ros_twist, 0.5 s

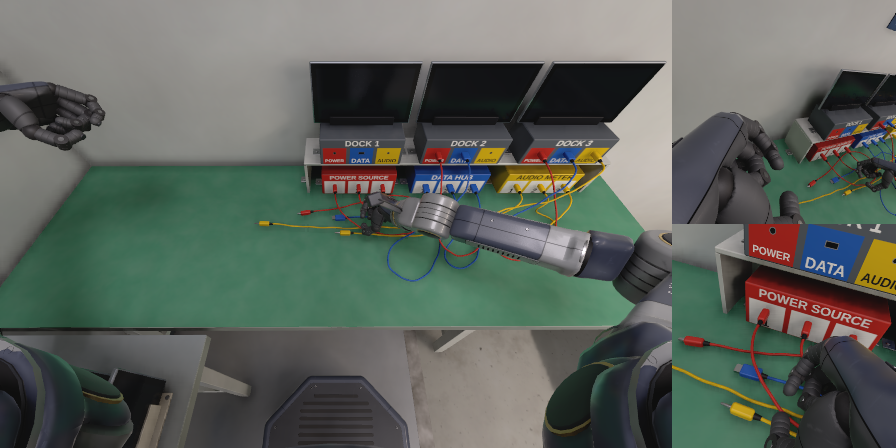R 514 -64 847, 0 47 -88, 100 0 0, 7, tips 18 31 106, 18 63 108, 6 43 74, -10 40 66, -21 39 60. L 479 386 1139, -16 -82 -56, -98 19 0, 12, tips 18 -28 107, 17 -66 108, 6 -43 74, -10 -40 66, -21 -39 59. Base. Head 0 54. Camera 107 1 1408, 59 0 -81, 0 -100 0

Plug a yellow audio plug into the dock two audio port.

right_twist: {linear: {x: 0.000, y: 0.064, z: -0.071}, angular: {x: 0.00, y: -0.01, z: -0.01}}
right_gripper: {position: 0.008}
right_thumb: {thumb_x: 0.000, thumb_y: 0.000, thumb_z: 0.000}
right_index: {index_x: 0.000, index_y: 0.000, index_z: 0.000}
right_middle: {middle_x: 0.000, middle_y: 0.000, middle_z: 0.000}
right_ring: {ring_x: 0.000, ring_y: 0.000, ring_z: 0.000}
right_little: {little_x: 0.000, little_y: 0.000, little_z: 0.000}
left_twist: {linear: {x: 0.000, y: 0.000, z: 0.000}, angular: {x: 0.00, y: 0.00, z: 0.00}}
left_gripper: {position: 0.012}
left_thumb: {thumb_x: 0.000, thumb_y: 0.000, thumb_z: 0.000}
left_index: {index_x: 0.000, index_y: 0.000, index_z: 0.000}
left_middle: {middle_x: 0.000, middle_y: 0.000, middle_z: 0.000}
left_ring: {ring_x: 0.000, ring_y: 0.000, ring_z: 0.000}
left_little: {little_x: 0.000, little_y: 0.000, little_z: 0.000}
cmd_vel: {linear: {x: 0.000, y: 0.000}, angular: {z: 0.000}}
head: {pan: 0.00, tilt: 0.00}
